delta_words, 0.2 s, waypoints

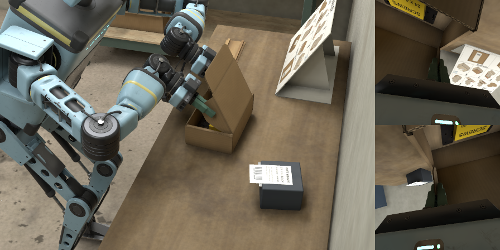R 72 980 1376, 80 52 -29, 37 -5 93, 3. L 132 981 1566, 83 53 -18, 20 3 98, 3. Base. Camera 1119, 0 60 80, 100 0 0

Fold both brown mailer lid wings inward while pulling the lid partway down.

R left 10 down 18 away 6 tipnear 2 tipright 8 open 1 L left 15 down 19 away 2 tipnear 4 cw 1 tipright 16 open 1 B500500500
